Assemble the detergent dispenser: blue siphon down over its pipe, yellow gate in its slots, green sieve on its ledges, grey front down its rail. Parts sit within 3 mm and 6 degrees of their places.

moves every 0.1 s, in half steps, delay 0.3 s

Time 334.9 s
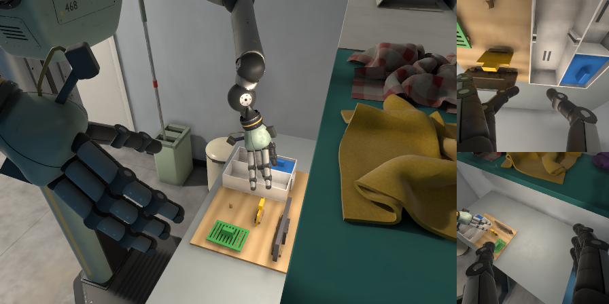C538 R476561316576564513523492403126t500425645i523574647m500574647r477574647e355545309 L530650422539590482537503593046t500532645i523402633m500469647r477402633e506552504

L483516464i500496496
L490516484500500500500i500496497
L494514498
L499508502500500500500
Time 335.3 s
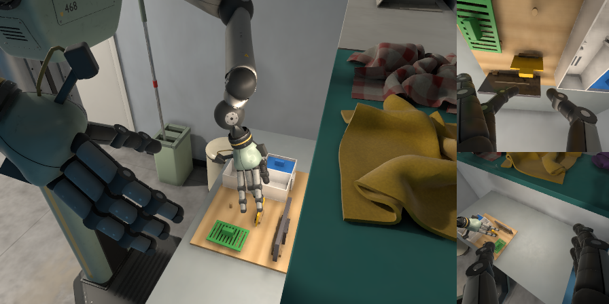C538 R476561316576564513523493403126t500425645i523574647m500574647r477574647e355545309 L522652405540590484535501594046t500532645i523401633m500469647r477402633e503557486

L500502503
hold
hold
hold
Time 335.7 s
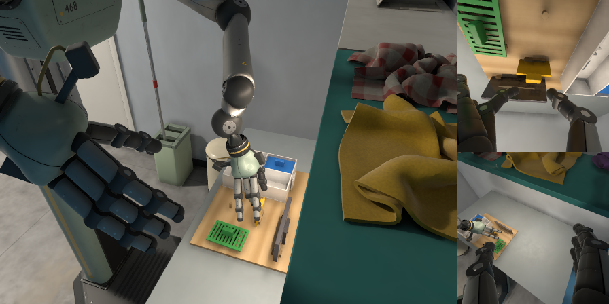C538 R476561316576564513523492403126t500425645i523574647m500574647r477574647e355545309 L521656402540590484535501594046t500532645i523398629m500469647r477402633e502559483

L500506503500500503500t500498500m500503500
L500516503t500495500m500506500
L499524502502498504500
L499526502500498506500t500495500m500506500
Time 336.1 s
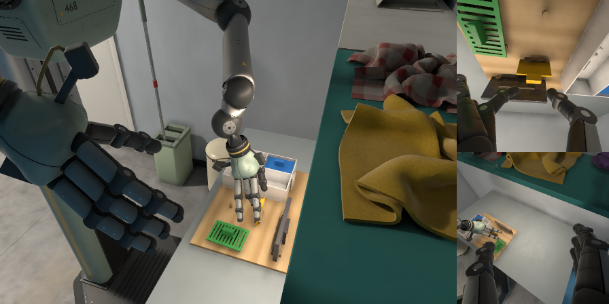C538 R476561316576564513523492403126t500425645i523574647m500574647r477574647e355545309 L521656402540590484535501594046t500532645i523398629m500469647r477402633e502559483

L500520500t500495500m500506500
L499512502t500495500m500506500
L497504503500500500500t500495500m500506500
Lt500495500m500506500
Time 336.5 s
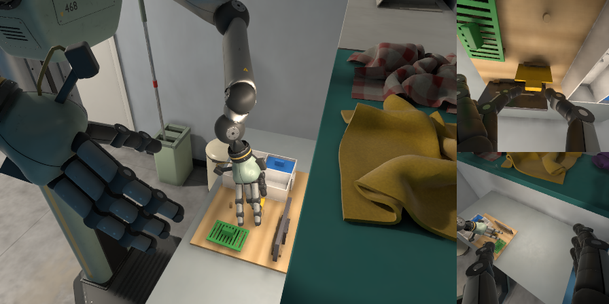C538 R476561316576564513523492403126t500425645i523574647m500574647r477574647e355545309 L522661402537592485534502594036t500528645i523398629m500475647r477402633e500561482

Lt500497499m500506498r500496496
Lt500492497i500504504m500514494r500498498
Lt500487495i500506505m500522490r500501501
L500488503t500485495i500506505m500522491r500504503
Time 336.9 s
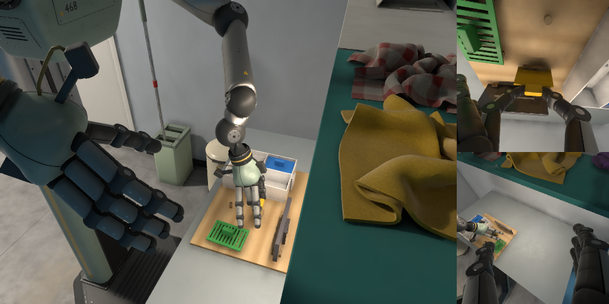C538 R476561316576564513523492403126t500425645i523574647m500574647r477574647e355545309 L521663402536592485534502594027t500524645i523398629m500479647r477402633e500561481

L499476502t500484495i500506505m500522491r500505504
L499460502i500506505r500505504e510478501
L499446507t500485495i500507505r500505503
L496440520497502500500r500503502
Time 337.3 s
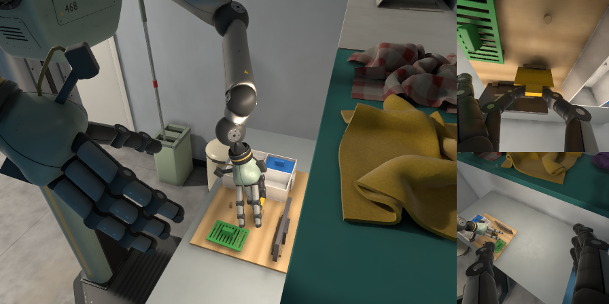C538 R476561316576564513523493403126t500425645i523574647m500574647r477574647e355545309 L522661402536592485534502594024t500523645i523403634m500481646r477405636e500561481

L496440536496502499500r500503502
L493452560496502499500i500504502r500504503
L492464580494502500500i500504503r500503502
L490482594493502499500i500505503r500501500e505482605
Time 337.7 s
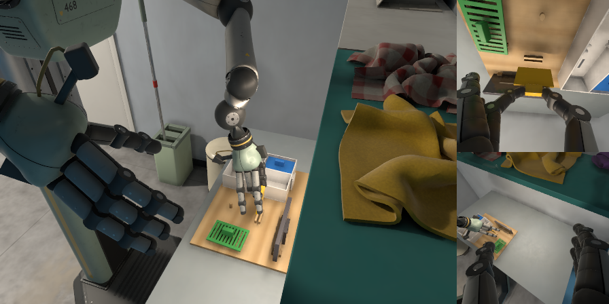C538 R476561316576564513523493403126t500425645i523574647m500574647r477574647e355544309 L521650405536592484535503594024t500523645i523410639m500481646r477411640e503556485

L489494599493502499500r500499499e497482608
L490500589494502500500i500500499
L493504573494502500500i500500499
L494508553i500502501r500495497
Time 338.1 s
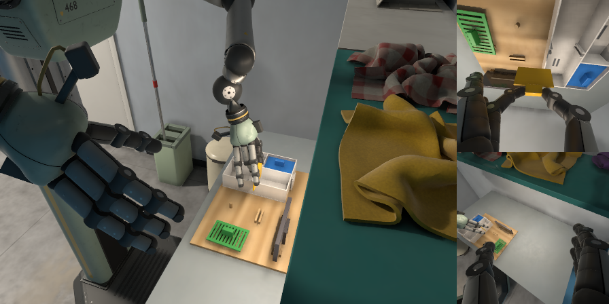C538 R476561316576564513523492403126t500425645i523574647m500574647r477574647e355545309 L520643422537591479536507593024t500523645i523415642m500481646r477415643e506552505

L494508537i500505503
L497510521
L497510510
L498508506
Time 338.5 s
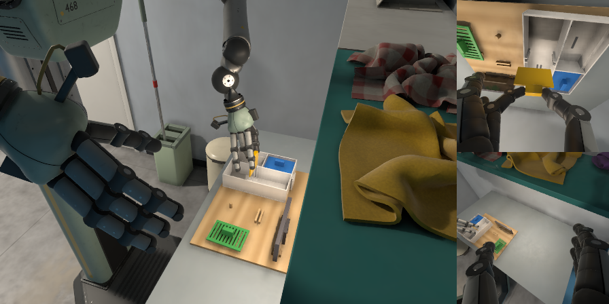C538 R476560316576564513523492403126t500425645i523574647m500574647r477574647e355545309 L518645436536590476537510592024t500523645i523417643m500481646r477415642e503550524

L499506504
L499502502
hold
hold
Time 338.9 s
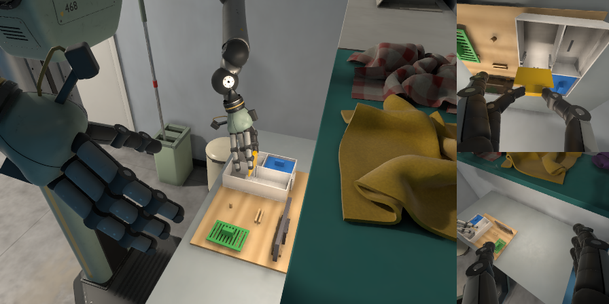C538 R476561316576564513523493403126t500425645i523574647m500574647r477574647e355545309 L518647438536590476537510592024t500523645i523421645m500481646r477411640e501550526

hold
L500500500
L500504500500498500500
L502508501
L500510503
L499510504
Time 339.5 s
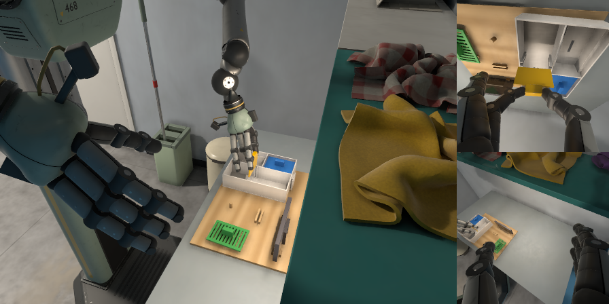C538 R476561316576564513523492403126t500425645i523574647m500574647r477574647e355545309 L518647438536590476537510592024t500523645i523421645m500481646r477411640e501550526

L499510504
L497510503503500500500
L497512497507500498500
L497512495510500495500
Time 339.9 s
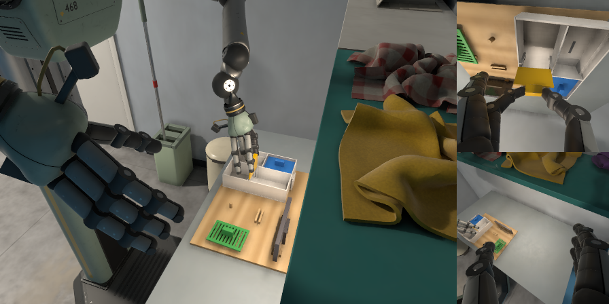C538 R476561316576564513523492403126t500425645i523574647m500574647r477574647e355545309 L519649438537590476536510593024t500523645i523421645m500481646r477411640e501552525

L495510493511500494500e510506458
L495504496508500497500e508502470
hold
hold
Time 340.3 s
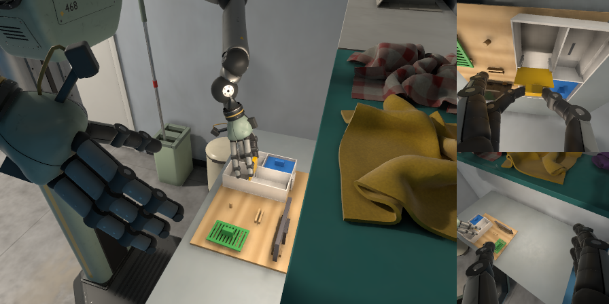C538 R476561316576564513523492403126t500425645i523574647m500574647r477574647e355545309 L518652437538590480537505593024t500523645i523421645m500481646r477411640e502554521

hold
L500506503
L500516503
L499524502
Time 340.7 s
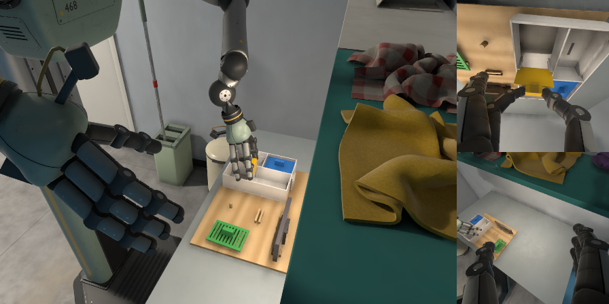C538 R476561316576564513523492403126t500425645i523574647m500574647r477574647e355544309 L518653437539590484537501593024t500523645i523421645m500481646r477411640e502554518

L499528502
L497528503
L497524503
L497516503
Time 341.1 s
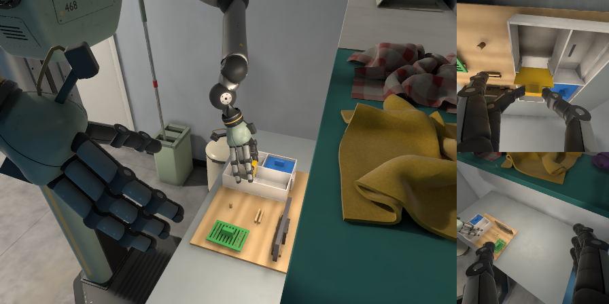C538 R476561316576564513523492403126t500425645i523574647m500574647r477574647e355544309 L518656437539590484536501593024t500523645i523421645m500481646r477411640e502555517

L497508503
hold
hold
Lt500492498m500511497
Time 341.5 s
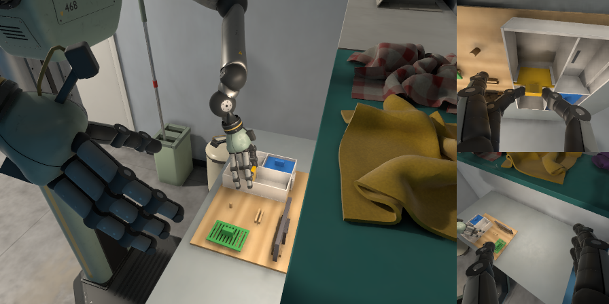C538 R476561316576564513523492403126t500425645i523574647m500574647r477574647e355544309 L518661437539590484536501593024t500523645i523421645m500481646r477411640e501558516

Lt500501500m500501500
Lm500499500
Lt500501500
L500500503
Lt500501500m500499500
Lt500505500i500498499m500495500r500499499
